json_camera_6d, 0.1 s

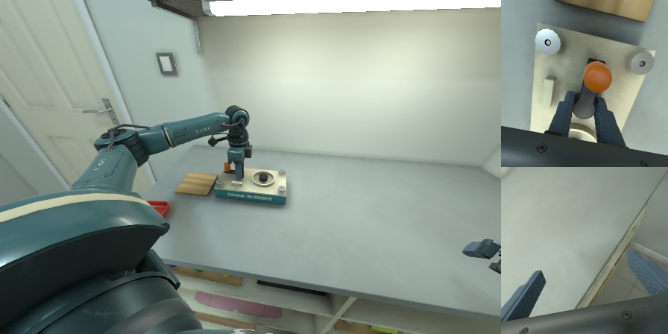R 421 173 253, 57 35 75, 59 46 -66, 110. L -39 24 623, 1 83 55, 17 -55 82, 27. Base. Head 39 34. Camera 438, 0 -83 -56
{"right": {"position": [0.421, 0.173, 0.253], "rotation": [0.573, -0.818, -0.055, 0.591, 0.459, -0.663], "gripper": 0.110}, "left": {"position": [-0.039, 0.024, 0.623], "rotation": [-0.985, -0.084, 0.147, 0.169, -0.548, 0.819], "gripper": 0.027}, "base": [0.000, 0.000, 0.000], "head": [0.673, 0.589]}

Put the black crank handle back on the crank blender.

{"right": {"position": [0.421, 0.173, 0.253], "rotation": [0.573, -0.818, -0.055, 0.591, 0.459, -0.663], "gripper": 0.110}, "left": {"position": [-0.039, 0.029, 0.627], "rotation": [-0.985, -0.086, 0.147, 0.170, -0.547, 0.820], "gripper": 0.001}, "base": [0.000, 0.000, 0.000], "head": [0.671, 0.588]}
